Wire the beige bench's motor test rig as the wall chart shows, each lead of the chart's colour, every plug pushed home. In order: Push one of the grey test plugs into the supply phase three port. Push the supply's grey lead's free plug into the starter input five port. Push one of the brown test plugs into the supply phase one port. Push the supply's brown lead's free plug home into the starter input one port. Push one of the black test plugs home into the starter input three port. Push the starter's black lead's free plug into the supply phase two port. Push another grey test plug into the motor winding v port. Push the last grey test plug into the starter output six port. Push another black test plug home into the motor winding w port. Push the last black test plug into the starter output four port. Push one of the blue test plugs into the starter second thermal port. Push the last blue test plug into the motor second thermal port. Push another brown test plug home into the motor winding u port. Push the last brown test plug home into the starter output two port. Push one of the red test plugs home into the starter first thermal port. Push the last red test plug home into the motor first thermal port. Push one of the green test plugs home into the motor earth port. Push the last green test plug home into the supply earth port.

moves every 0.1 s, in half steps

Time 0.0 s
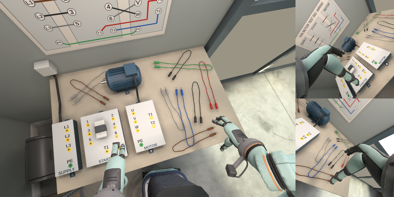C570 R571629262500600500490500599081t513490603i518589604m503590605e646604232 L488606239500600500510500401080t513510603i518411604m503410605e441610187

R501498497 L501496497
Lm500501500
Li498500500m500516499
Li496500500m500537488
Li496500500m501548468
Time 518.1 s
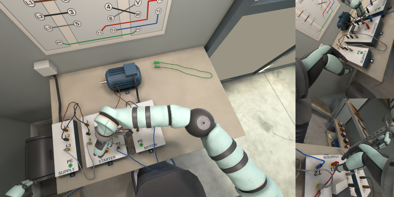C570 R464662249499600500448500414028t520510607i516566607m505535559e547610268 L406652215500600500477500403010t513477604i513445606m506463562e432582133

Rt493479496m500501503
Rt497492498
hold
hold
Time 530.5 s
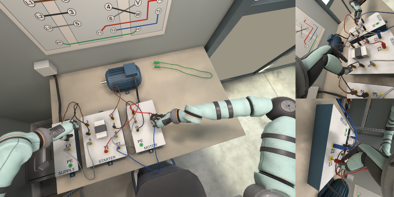C570 R515672287450569552431504428001t514530604i514550606m505538552e620611280 L434652265500600500433500425010t513477604i513445606m506463562e407602177

R501504497
hold
Rt500517493i502483493
Rt501520492i503480492
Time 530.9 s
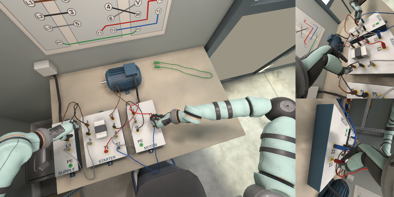C570 R515672286450569552431504428001t514530605i514549605m505538552e620612280 L434652265500600500433500425010t513477604i513445606m506463562e407602177

Rt501523490i503477490
Rt502525489i505475488
Rt503528487i506473486
Rt503529485i506471484
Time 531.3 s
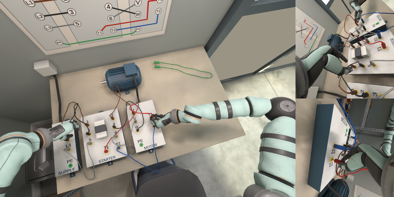C570 R515672286450569552431504428000t514531604i513549606m505538552e620612280 L434652265500600500433500425010t513477604i513445606m506463562e407602177

hold
R504502498t504537478i508464477
R502506499t505538476i509463474
R502508499i509462474
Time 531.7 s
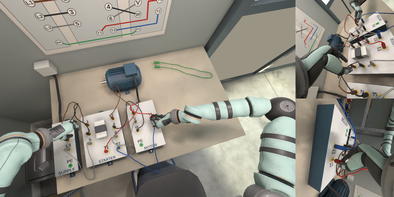C570 R515673286449569552431504428000t514531604i513549606m505538552e620612280 L434652265500600500433500425010t513477604i513445606m506463562e407602177

R502512499t505538475
R503512501
R504514500
R505516502
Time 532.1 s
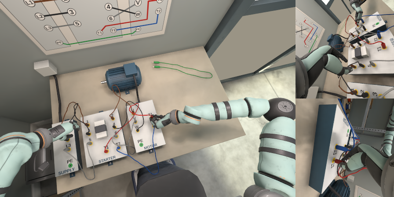C570 R515674286449568552431504428000t512532604i513550606m505538552e620614280 L434652265500600500433500425010t513477604i513445606m506463562e407602177

R503520503
R503520503
R504518505
R502514506
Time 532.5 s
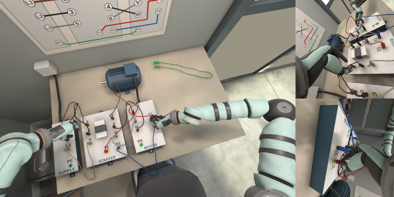C570 R516675286449568552431503428000t509533603i513550606m505538552e620615280 L434652264500600500433500425010t513477604i513445606m506463562e407602177

R502510506
R504508505
hold
hold
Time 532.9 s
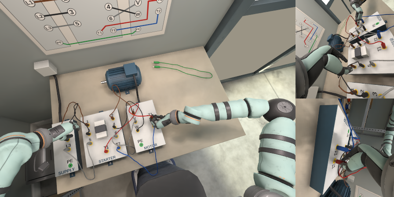C570 R516675286449569552431503428000t509533603i513550606m505538552e620614280 L434652265500600500433500425010t513477604i513445606m506463562e407602177

hold
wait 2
R502508504t509537477i509461473
R502504504t508533481i508464477m500500501
R503500503t505516493i504480491m500498503
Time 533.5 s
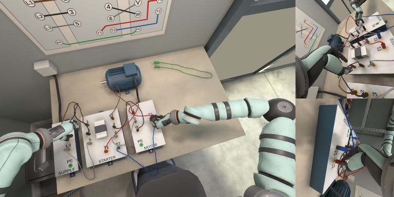C570 R516675286449569552431503428000t510532604i513550606m506538553e620614280 L434652265500600500433500425010t513477604i513445606m506463562e407602177

R503500503t503496500i500500499m500498505
Rt502490501i500506500m500499509
Rt502489501i500507500
Rt502490501i500507500
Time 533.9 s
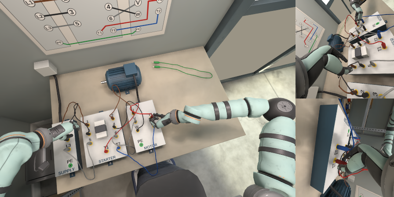C570 R516675286450569552431504428010t513523605i513556606m506536561e620614280 L434652265500600500433500425010t513477604i513445606m506463562e407602177

Rt501496500
Rt500500499
Rt500502500
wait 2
Ri500499500
R504498498
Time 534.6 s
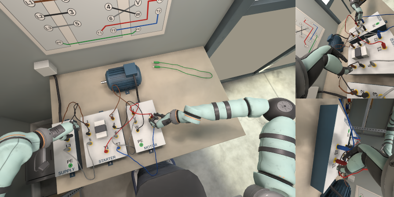C570 R516675286450569552431504428013t513522605i513558605m506536562e620614280 L434652265500600500433500425010t513477604i513445606m506463562e407602177

R509490490e507494497
R517482482499500498500i500499500e515484494
R520476479489500489500e494448496
R517472484478500479500i500499500e478428498
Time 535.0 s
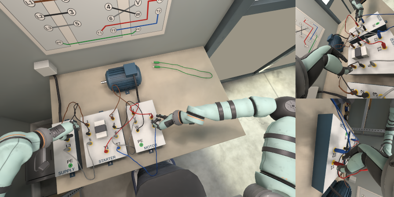C570 R519672284454575548431504428012t513522605i513557605m506536562e621609279 L434652265500600500433500425010t513477604i513445606m506463562e407602177

R509466490471500471500
R501464493465500467500
R498462501461500464500
R495462509461500464500
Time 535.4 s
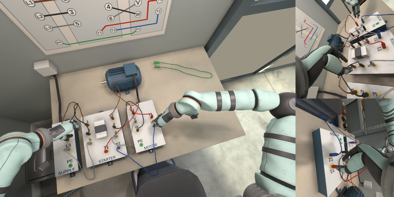C570 R520665283476594525432502427012t513522605i513557605m506536562e615601280 L434652265500600500433500425010t513477604i513445606m506463562e407602177

R492470516462500466500
R490480523466500469500
R489488531475500476500
R489494532484500483500
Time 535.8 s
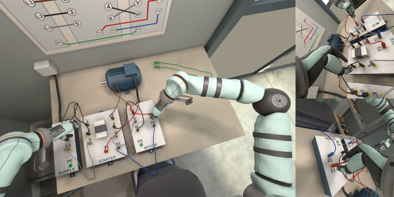C570 R518661288497600503432500427012t513522605i513557605m506536562e601601283 L434652265500600500433500425010t513477604i513445606m506463562e407602177

R496496517492500490500
R502498504 L504496498
R504498498
hold
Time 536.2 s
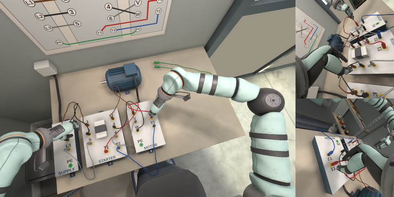C570 R517661290500600500432500427012t513522605i513557605m506536562e598601283 L434652265500600500433500425010t513477604i513445606m506463562e407602177

hold
hold
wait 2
Rt512506500i500510501m499501503
Rt533520493i501528498m498509527
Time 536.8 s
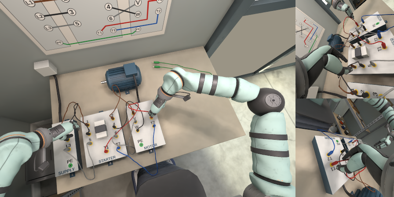C570 R517661290500600501432500427012t519524605i513561606m505537564e598601283 L434652265500600500433500425010t513477604i513445606m506463562e407602177

Rt542536480i505551487m496545543
Rt532548467i508552477m497583526
Rt504550462i508537478m500584498
Rt492535473i506518485m502555480
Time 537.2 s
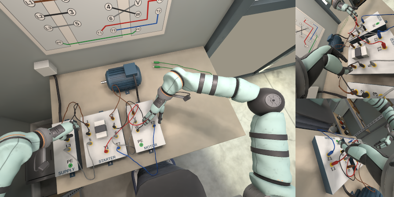C570 R517661290500600501432500427029t557576571i520616586m502617596e598601283 L434652265500600500433500425010t513477604i513445606m506463562e407602177

Rt494515487i503504497m502512492
Rt498502498i501486510m501494504
Rt500490510i497442516m500457518
Rt493481517i495420489m501421497
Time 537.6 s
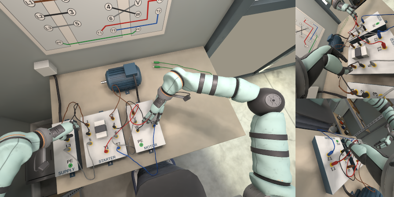C570 R517661290500600501432500427000t551580569i520585600m504601603e598601283 L434652265500600500433500425010t513477604i513445606m506463562e407602177

Rt482475519i496433461m501421464
Rt478479513m500449451
Rt485487506m500484464
Rt492494502
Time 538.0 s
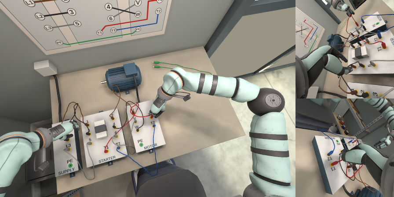C570 R517661290500600501432500427000t530557585i517534558m504533559e598601283 L434652265500600500433500425010t513477604i513445606m506463562e407602177

Rt498497501i500500495m500500494
Rt499498501i500501496m500501495
hold
Rt500499500
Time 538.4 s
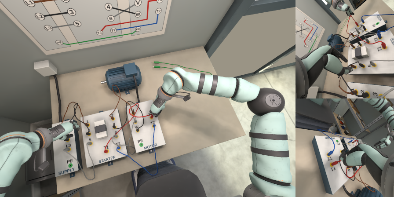C570 R517661290500600501432500427000t529555586i517535554m504534554e598601283 L434652265500600500433500425010t513477604i513445606m506463562e407602177

hold
R504502498
R504520498
R503538497
R504544498500502500500
